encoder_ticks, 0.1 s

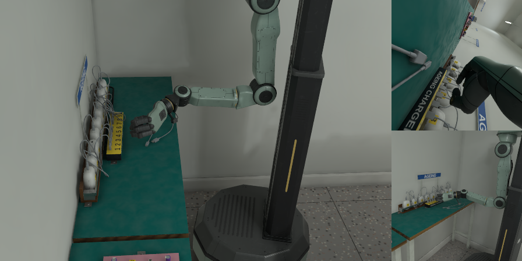R joints -17 -13 108 68 -40 -147, 533 269 85, 92 28 -26, -28 96 6, 4, tips 22 39 129, 24 73 130, 8 52 89, -13 48 80. Torso joints 655. Base. Camera 80 1732 1114, 11 -82 -56, -99 -15 4
1852,1906,3275,2821,1590,371,4,22,39,129,24,73,130,8,52,89,-13,48,80,655,0,0,2048

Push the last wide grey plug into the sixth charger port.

1852,1908,3271,2821,1590,372,5,22,38,129,24,73,130,8,52,89,-13,48,80,655,-39,0,2048
